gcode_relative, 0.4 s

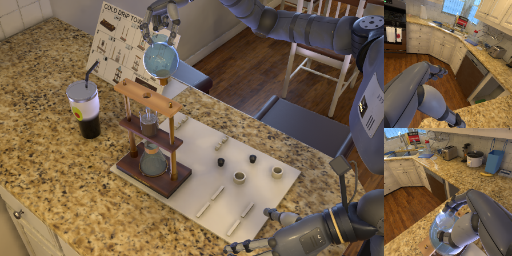R 648 -180 495, 7 66 -74, 99 -12 -1, 37, tips 15 19 124, 24 70 126, 6 71 125, -10 42 56, -22 42 51. L 451 368 438, 63 -50 -59, -65 -76 -5, 96, tips 15 12 123, 21 -106 124, 4 -106 125, -13 -107 122, -28 -104 102. Base. Camera 552 806 1110, 1 -73 -69, -100 -1 0

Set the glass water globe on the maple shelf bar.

T1 G91 G1 X35.5 Y25.1 Z6.8 A-0.2 B0.0 C-6.9 S21.7
